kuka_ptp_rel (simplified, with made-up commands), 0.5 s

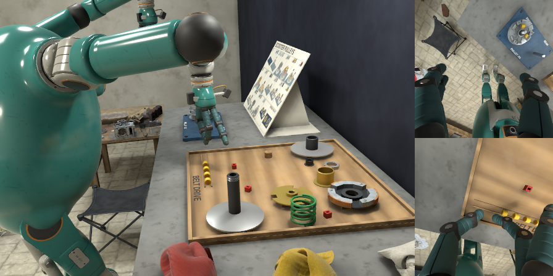R joints 74 94 -66 132 -88 78 -17, 339 -313 77, -1 -1 -100, -29 -96 1, 54, tips 0 -9 146, 12 102 130, -12 22 147. L joints 107 55 -60 87 -77 108 -30, 488 148 284, 0 0 -100, 0 -100 0, 126, tips 0 75 145, 12 -74 147, -12 -74 147. Torso joints 468. Base. Camera -317 -1100 441, 60 72 -34, 75 -66 -7

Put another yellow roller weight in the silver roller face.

R: PTP_REL {A1 -7.26, A2 10.30, A3 -2.28, A4 3.77, A5 -2.33, A6 -9.59, A7 -17.86}
R: GRIP(53.3)
